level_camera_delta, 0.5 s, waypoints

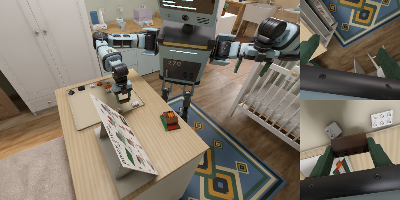R -156 640 709, -1 100 0, 89 1 45, 63. L 504 396 657, 0 100 0, 97 0 -25, 110. Base. Camera 1583, 1 67 74, 100 -2 0

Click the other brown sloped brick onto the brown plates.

R691489457500516499490 L500501500500500500500
